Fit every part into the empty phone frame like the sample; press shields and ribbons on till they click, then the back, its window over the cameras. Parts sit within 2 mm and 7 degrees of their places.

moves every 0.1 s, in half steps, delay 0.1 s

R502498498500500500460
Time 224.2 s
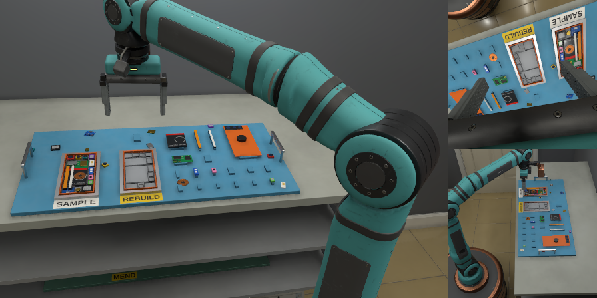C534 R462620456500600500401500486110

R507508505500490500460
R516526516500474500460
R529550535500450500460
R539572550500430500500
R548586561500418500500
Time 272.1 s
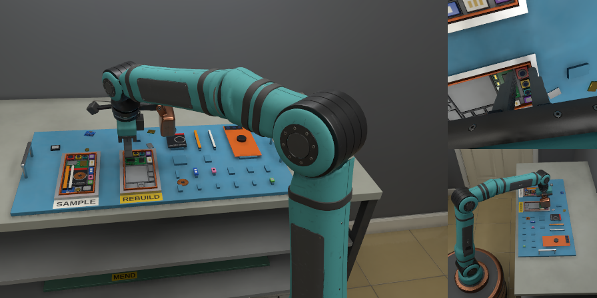C534 R449670491497599513480486597020

R592472480494500499500
R618476473492500498500
R635482471492500498500
R640488468492500498500
R640494468490500498500
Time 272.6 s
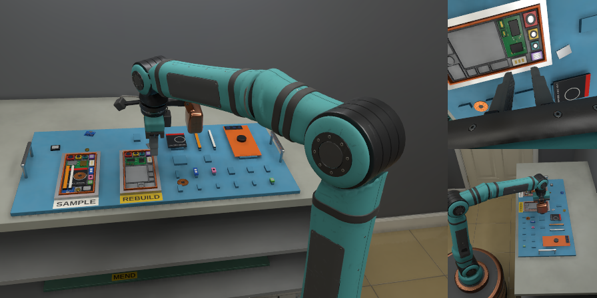C534 R473666486498600508480491598026

R640498468490500498500
R639504470490500498500
R637508469493500496500
R618514474493500496500
R595518477495500497500
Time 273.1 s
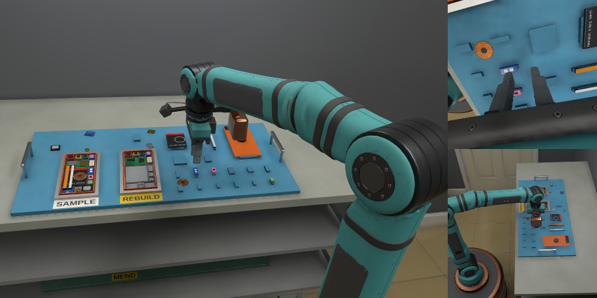C534 R502667480499600502479498598026

R558516488
hold
R507500497
hold
hold
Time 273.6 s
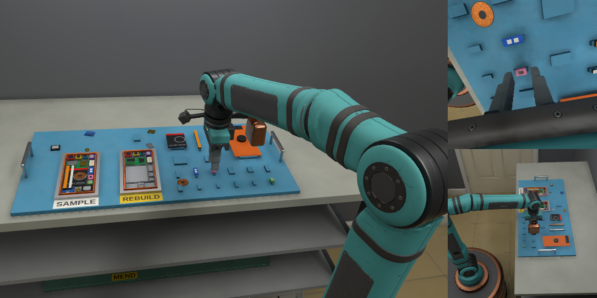C534 R509670479500600500479500598026

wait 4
R498504498
R499510496
R499514494
R501514496
R500512498
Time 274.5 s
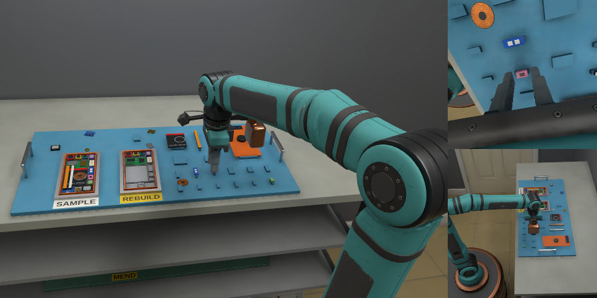C534 R508671478500600500479500598026

R500510498
hold
hold
hold
R502498500500500500490
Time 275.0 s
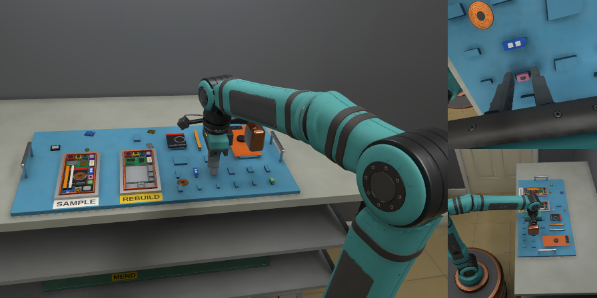C534 R508673478500600500479500598026

hold
hold
R500498498
hold
hold
hold
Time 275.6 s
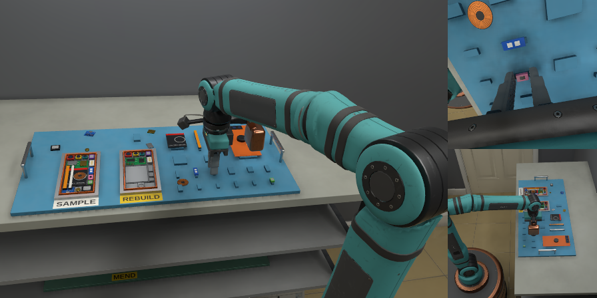C534 R508673478500600500479500598017

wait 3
R500486498
R496474497
R473464494
R441464490
R397472483
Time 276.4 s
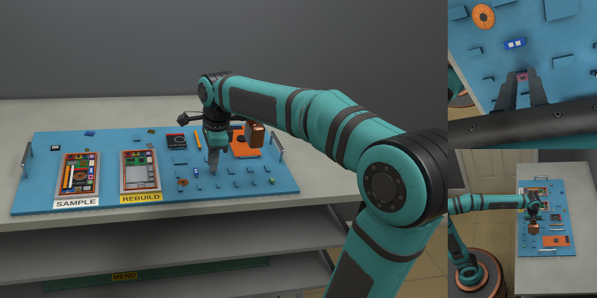C534 R506670478500600500480500598017

R368482478
R348494474
R346504474
R364516476
R394524480
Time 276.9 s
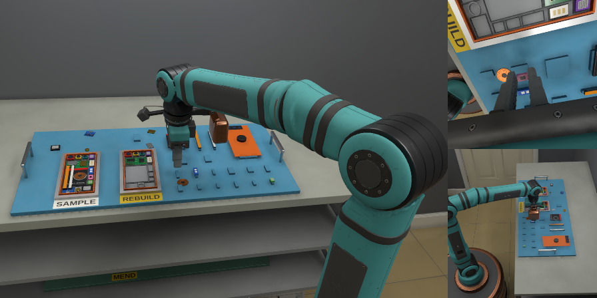C534 R478667473501600500480500598017

R435522486
R471514494
hold
hold
R502500498
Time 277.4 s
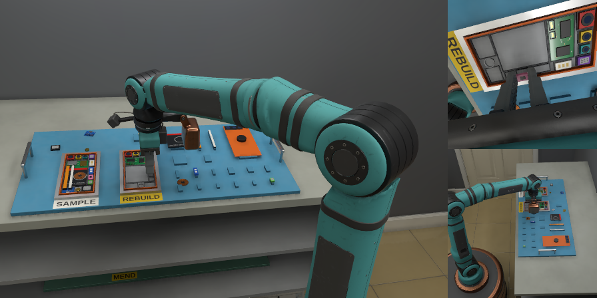C534 R466671472500600500480500598017

hold
hold
R502506498
R502514498
R502518498
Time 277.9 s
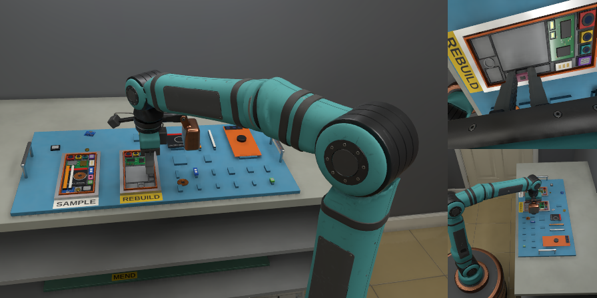C534 R466672471500600500479500598017

R502512498
R502504498
R502500498
hold
hold
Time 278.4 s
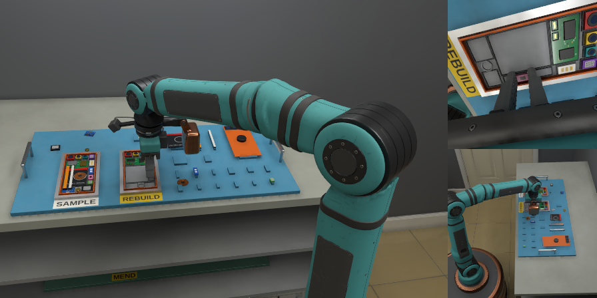C534 R467674472500600500479500598017

R502498498500500500503
hold
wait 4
R502482498
R506466499
R522458503
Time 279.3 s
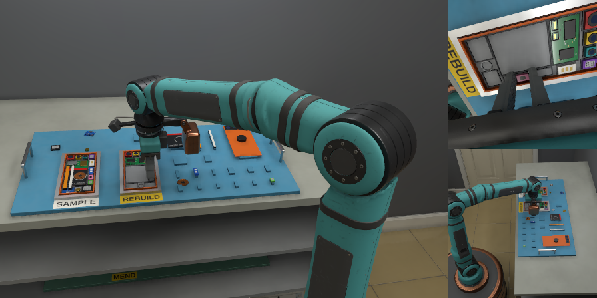C534 R467674472500600500479500598020

R544464505500500500516
R574476509
R596482512
R610490513
R612498513
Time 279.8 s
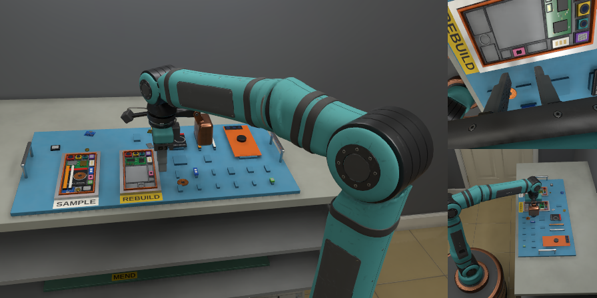C534 R479668473500600500479500598036

R598506512
R578512510
R548510506
hold
R506500499
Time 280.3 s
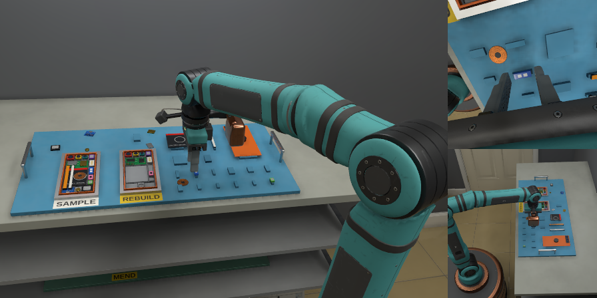C534 R496669476500600500479500598036

hold
hold
R501508496
R501518494
R501522496
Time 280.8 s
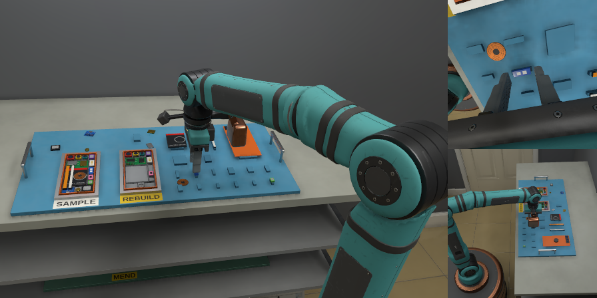C534 R496670476500600500479500598036

R500516498
hold
R500502498
hold
R502498498500500500490
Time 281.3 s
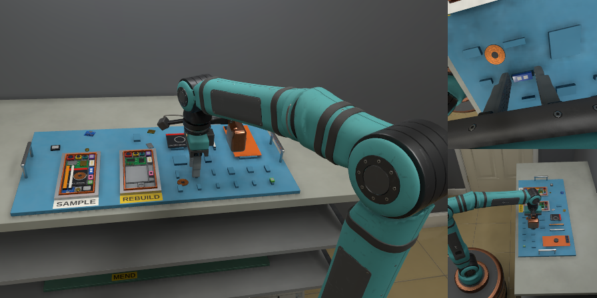C534 R496673476500600500479500598036

hold
hold
R500498498
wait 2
R502486498
R498474498
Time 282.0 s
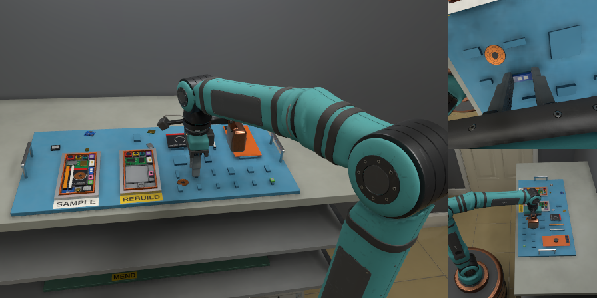C534 R496673476500600500479500598028

R480468500
R454470503
R425480507
R402486508
R388496509
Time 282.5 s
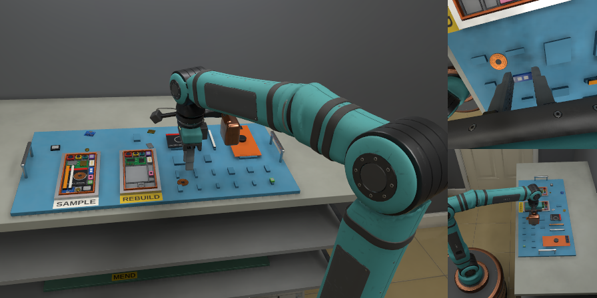C534 R488668476501600500480500598028

R386502509
R400510508
R423516504
R454516503
R480512500
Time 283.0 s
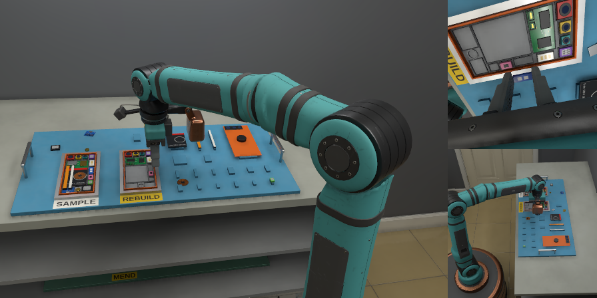C534 R467670478501600500479500598028

hold
R502500498500500502500
hold
hold
hold
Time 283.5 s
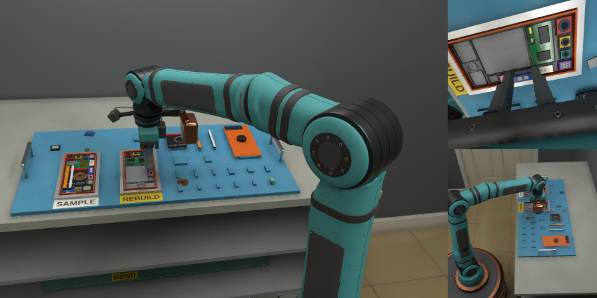C534 R465671479500600500479500598028

R502504498
R500510498
R500512498
R500510498
hold
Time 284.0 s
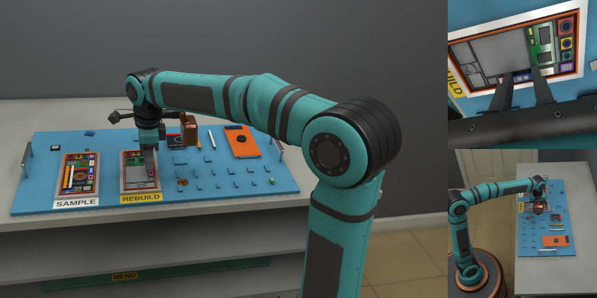C534 R465673479500600500479500598028

hold
hold
R502498498500500500503
hold
hold
hold
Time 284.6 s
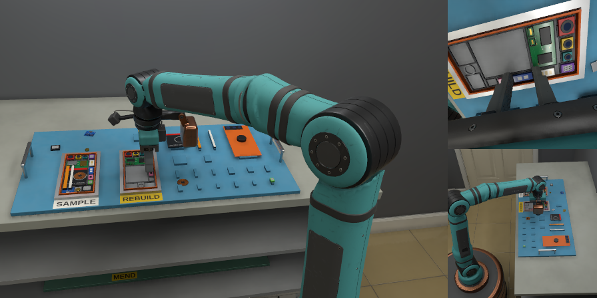C534 R465674478500600499479501598031

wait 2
R502484498
R500472500502498500500
R483462505502484500500
R460466514502466500489
R431474525500444500500
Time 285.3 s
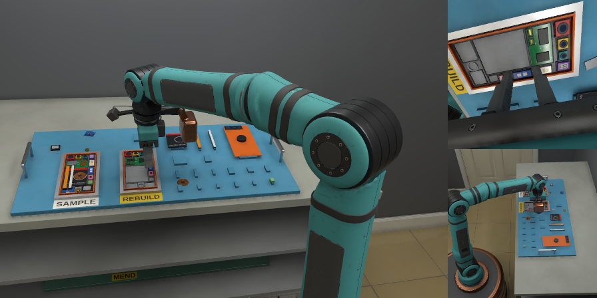C534 R462669479500600500472500596025

R411482534500428500500
R399488538500418500500
R396494538500414500500
R395498539499414502500
R396502540500414503500
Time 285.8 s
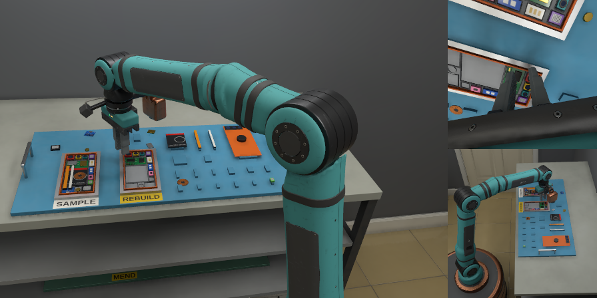C534 R441667487501600500424501565020

R395506540500414503500
R398510538501416502500
R411516532501428502500
R430520525501444502500
R458516515500466502500
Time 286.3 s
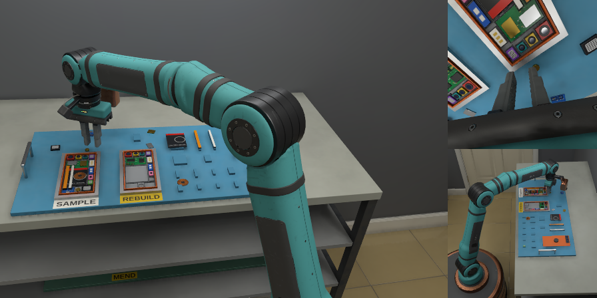C534 R421670495500600500401500513020

hold
hold
hold
hold
R502498498500500500500
R502502498
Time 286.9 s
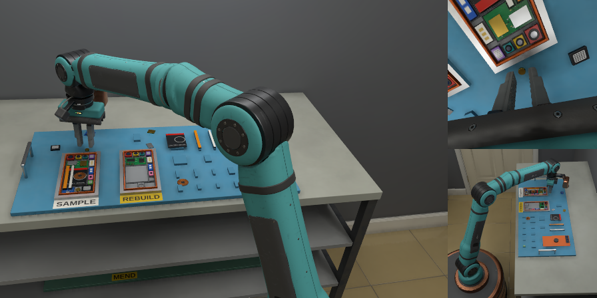C534 R418672496500600500400500506020

R502512500
R504520500
R504520500
hold
R502502498
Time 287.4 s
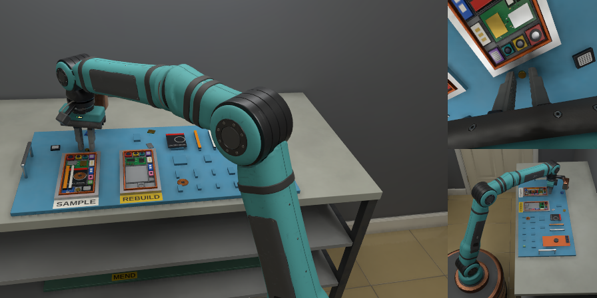C534 R418675496500600500400500506020

hold
R502498498500500500490
hold
hold
R502496500502500500497
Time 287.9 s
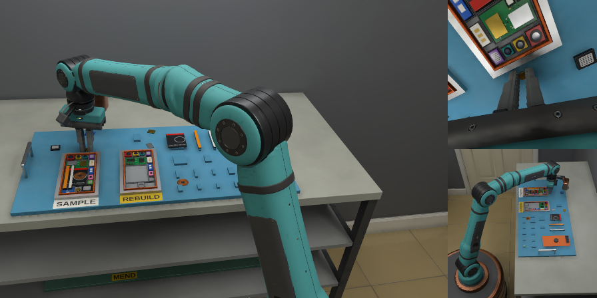C534 R418675496500600500400500506011

hold
hold
R502496498
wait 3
R502478498
R504462496
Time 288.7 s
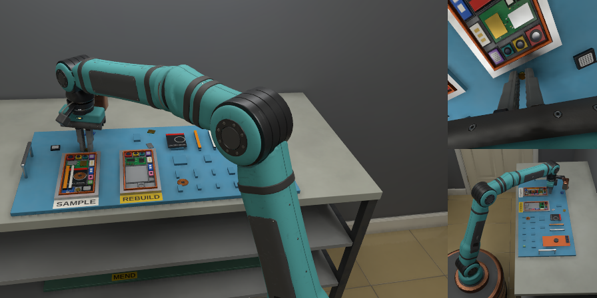C534 R418675496500600500400500506010

R519452483500496502500
R542460466500494500500
R569470442500488500500
R589476426500486500500
R600484415500484500500
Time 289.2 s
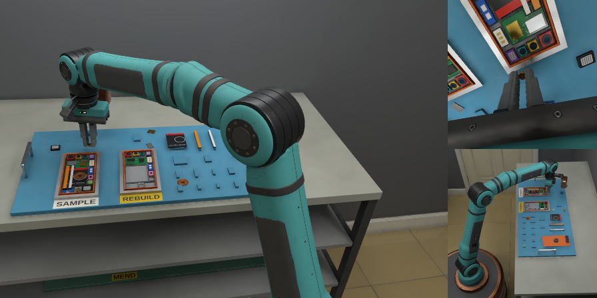C534 R425668490500600500400500501010

R604490412500484500500
R602496412500482500500
R602500413500482500500
R603504413498482500500
R601508414498484500500
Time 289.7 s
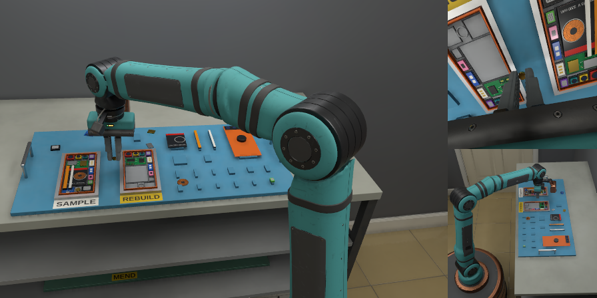C534 R447667472500600501401500489010

R588516425500486500500
R570520440500488500500
R543518463
R521512484
R507506495
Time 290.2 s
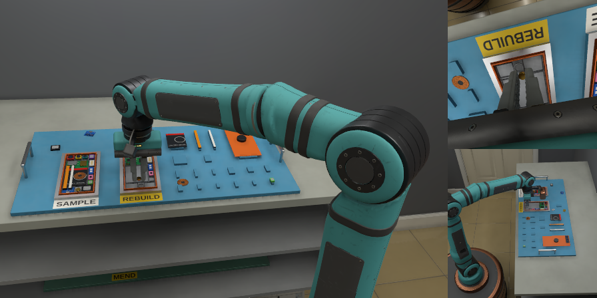C534 R462671459499600500402499480010

hold
hold
hold
R500504498
R500512498
R500516498
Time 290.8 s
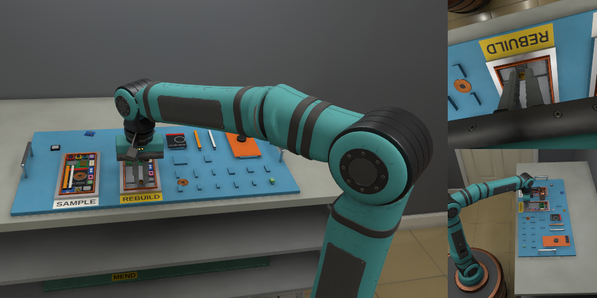C534 R463672459500600500402500480010

R502512498
hold
hold
hold
R502500498500500500504
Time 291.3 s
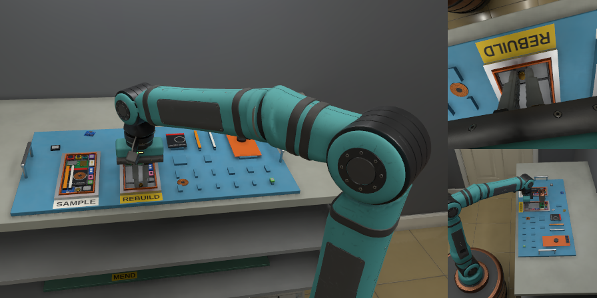C534 R463674459500600500402500480010

hold
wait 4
R502490498
R502486498
R502484498
hold
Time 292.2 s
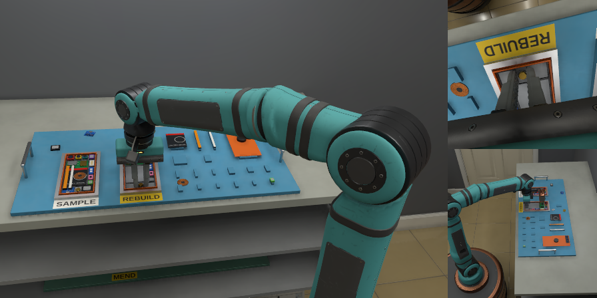C534 R463673459500600500402500480014

hold
hold
R502498498500500500486
hold
R502498500
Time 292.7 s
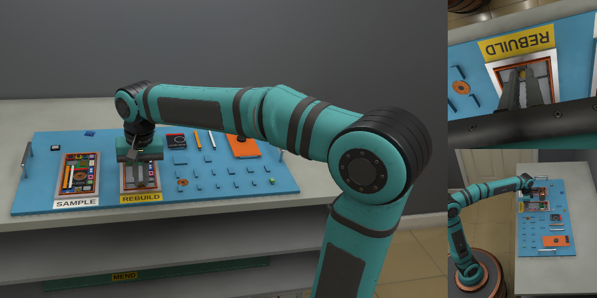C534 R463673459500600500402500480000

hold
R500500500
R500506498
R500514498
R502518498
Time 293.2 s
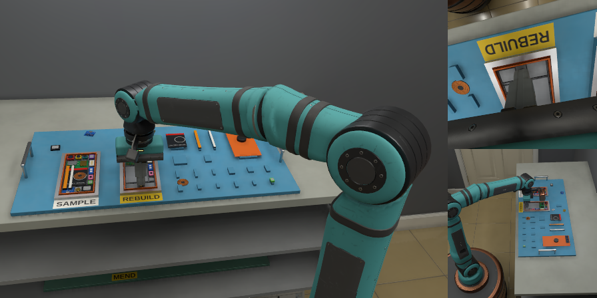C534 R462674459500600500402500480000

R502518498
hold
hold
R502492498
R500470502
R486460519500502500500
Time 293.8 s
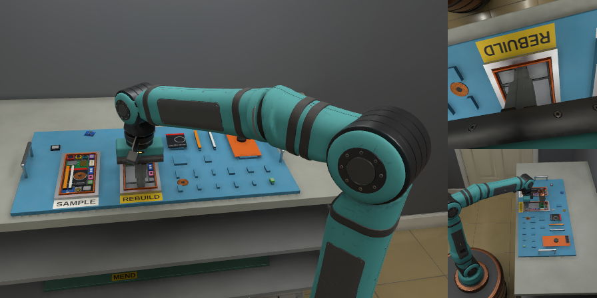C534 R463674459500600500402500480000

R467458542500506500514
R442472572500512500500
R424480595500516500500
R414488608502518500500
R410492614502518500500
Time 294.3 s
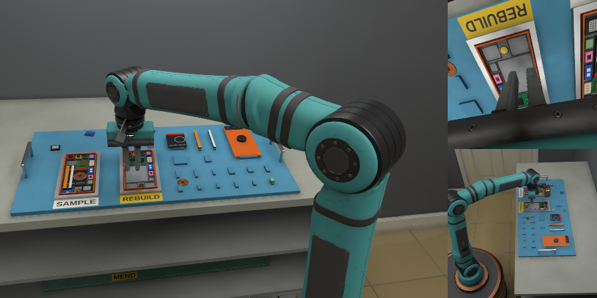C534 R452667472500600500401500486014

R409496614500518500500
R411496614500516500500
R410500614500516500500
R411502612502518502500
R409508612502518502500
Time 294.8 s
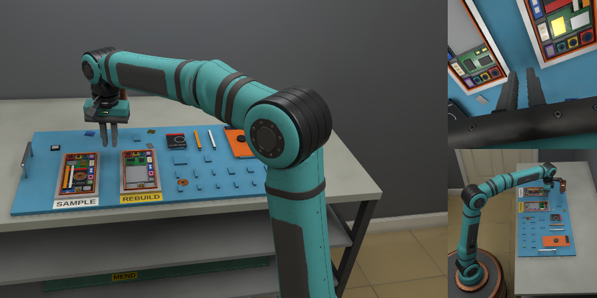C534 R433667497501600499400501499014

R412512610502518502500
R423518597500514500500
R440520578500512500500
R466514545
hold
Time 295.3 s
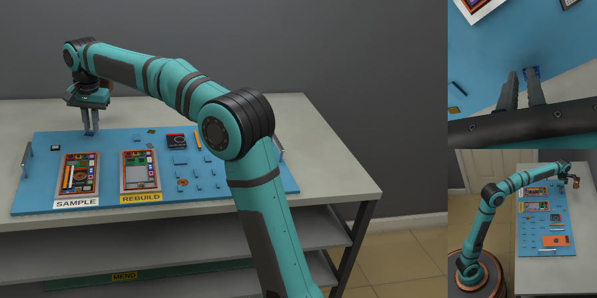C534 R416671518500600499401501510014

R498498502
hold
hold
R502508500
R502518500
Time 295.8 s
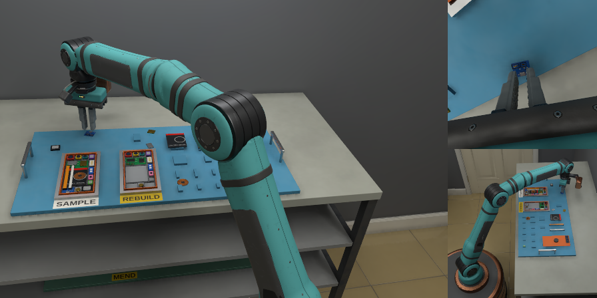C534 R415671519500600500401500511014

R502522500
R502516500
R504506498
R504500498
hold
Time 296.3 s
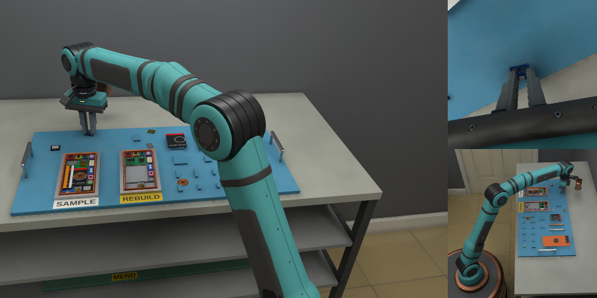C534 R415675519500600500401500511014

hold
R502498498500500500494
hold
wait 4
R502480498
R504462498500498500500
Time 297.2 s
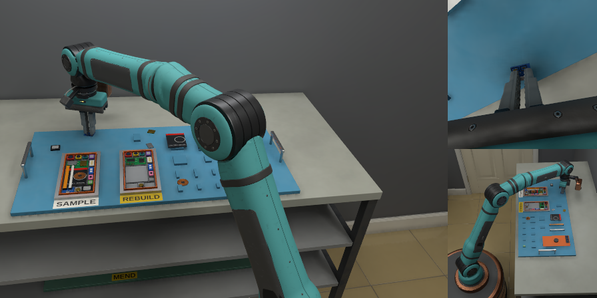C534 R415675519500600500401500511008

R509456489500482500500
R517464476500464500500
R529476459500438502500
R537482447502420502500
R542484441502408502500
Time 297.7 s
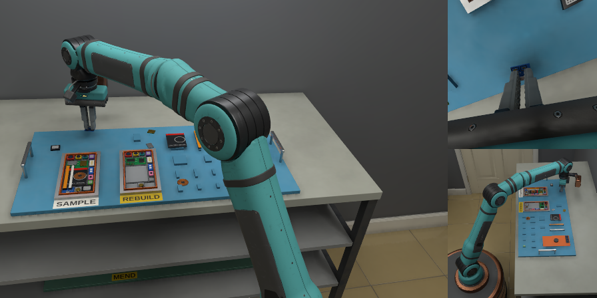C534 R417669515500600499401500488008

R542488439502404500500
R542490438500404500500
R543492439500404500500
R544492438500404500500
R544494437500404500500
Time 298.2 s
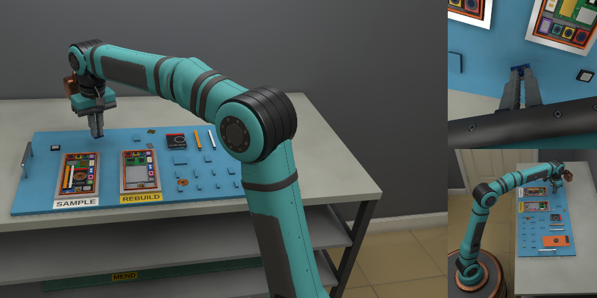C534 R426667502500600500433500426008

R545494437500404500500
R543496438500404500500
R543496440500404500500
R543496438500404498500
R543496438500404498500
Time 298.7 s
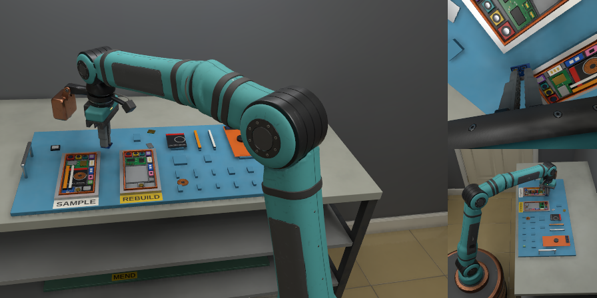C534 R435667489499600500498500400008

R543498438500404500500
R543498439500406500500
R543500439500406500500
R541500438498404499500
R542502437498404499500
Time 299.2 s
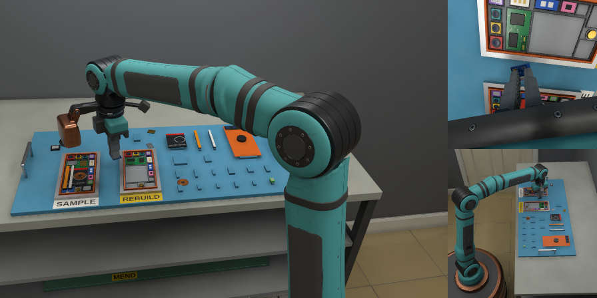C534 R444667476500600501564501423008

R542502438499404499500
R543504438500404500500
R543506438500404500500
R541508441500406500500
R537510448500418500500
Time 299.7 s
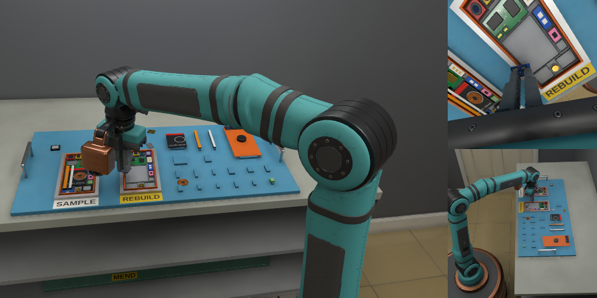C534 R452668464500600500599500484008

R528514459500436500500
R519514475498462500500
R510510487
hold
R502498498500500500500
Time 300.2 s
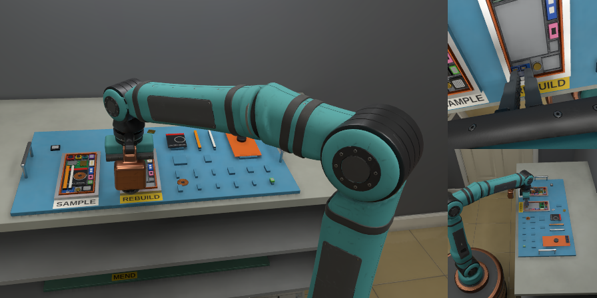C534 R457672457500600500598501520008

hold
hold
R502506498
R502514498
R502516498
R502510498
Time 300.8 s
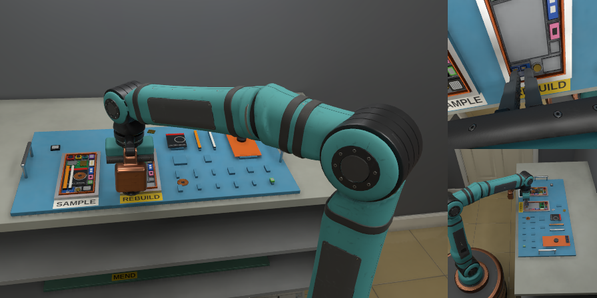C534 R457674457500600500598500520008

R502504498
hold
hold
hold
R502498498500500500503
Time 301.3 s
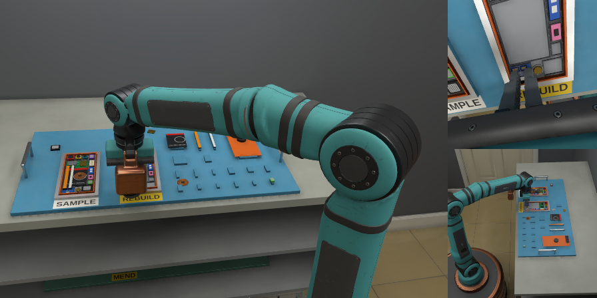C534 R457674457500600500598500520008

hold
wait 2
R502482498
R498468500500502500500
R481458512500516500500
R456464528500532500518
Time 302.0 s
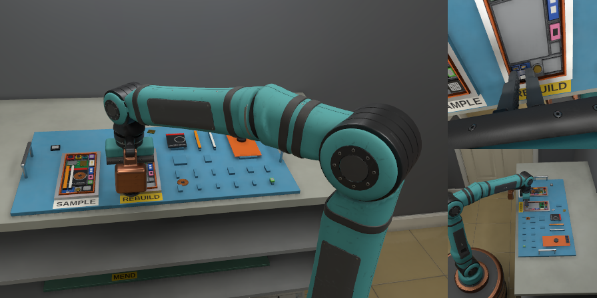C534 R457672457500600500598500520011

R426474549500556500500
R403482562500570500500
R391486571502582500500
R385490572502584500500
R384494573500584502500
